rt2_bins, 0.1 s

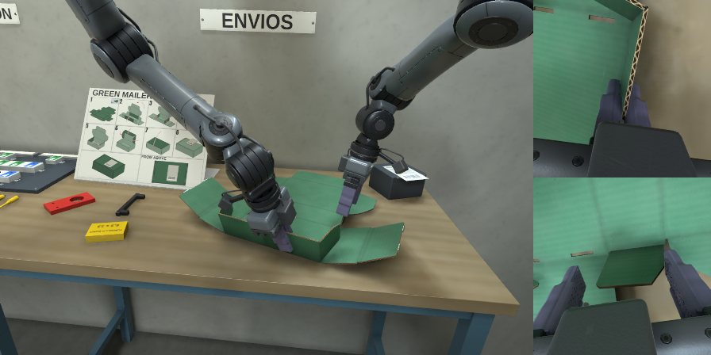R 447 -209 62, -9 15 -99, 99 -3 -10, 84. L 258 -123 34, 36 -25 -90, -92 3 -38, 7. Base. Camera -318 -326 435, 84 37 -38, 42 -91 3

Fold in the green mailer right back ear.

0 124 128 131 128 128 128 28 129 128 128 128 139 128 254 128 128 128
